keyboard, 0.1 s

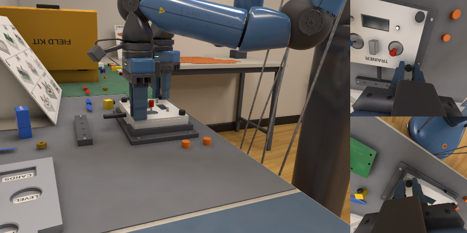R -36 176 771, 0 100 0, 89 0 -46, 20. L -77 178 588, 1 100 0, 36 0 -93, 22. Base. Camera 238, 1 30 95, 100 -3 0

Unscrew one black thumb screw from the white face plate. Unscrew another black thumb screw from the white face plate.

R> e3 x13 L> s1 e2 x15
